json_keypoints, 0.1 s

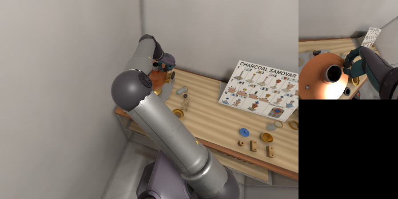R 569 290 258, 0 0 -100, 63 -78 0, 22, tips 16 28 124, 23 65 125, 6 65 125, -10 42 56, -22 42 51. Base. Camera 6 181 857, 48 18 -86, 35 -94 0
{"arm": {"points": [568.6, 289.7, 377.5, 555.6, 306.4, 257.5, 581.9, 273.6, 257.5], "thumb": [15.7, 27.9, 124.2], "index": [23.4, 65.0, 125.1], "middle": [6.3, 65.0, 124.8], "ring": [-9.6, 42.0, 56.1], "little": [-21.9, 42.4, 50.9]}, "base": [0.0, 0.0, 0.000]}

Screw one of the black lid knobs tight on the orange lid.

{"arm": {"points": [568.4, 289.2, 377.9, 547.3, 298.5, 257.9, 589.4, 280.3, 257.8], "thumb": [15.4, 26.9, 124.0], "index": [23.4, 67.2, 124.9], "middle": [6.4, 67.5, 124.7], "ring": [-9.7, 41.5, 56.5], "little": [-21.6, 42.4, 50.9]}, "base": [0.1, -0.2, 0.000]}
